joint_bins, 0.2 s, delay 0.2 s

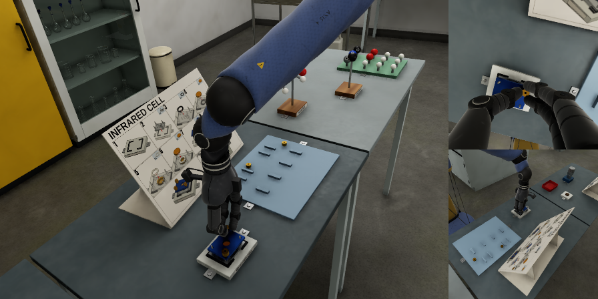R joints 112 -11 -129 71 -54 34 -102, 837 234 54, 0 0 -100, 14 -99 0, 1, tips 0 -13 176, 15 9 178, -15 12 178. Torso joints 623. Camera 491 718 684, 46 -69 -57, -86 -49 -10

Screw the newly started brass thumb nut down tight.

119 132 144 123 110 116 200 0 128 128 128 128 128 128 128 128 128 128
